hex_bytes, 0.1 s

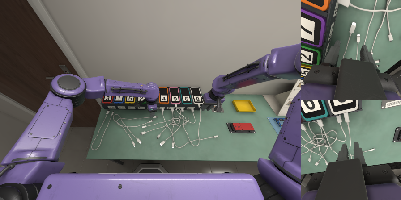R 334 589 350, 0 100 0, 100 0 -2, 18. L 5 650 361, 0 100 -1, 19 -1 -98, 54. Base. Head 0 55. Camera 1541, 0 82 57, 100 0 0

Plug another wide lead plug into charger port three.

800800800800800800CF180A8018078008008006CE800800800800800
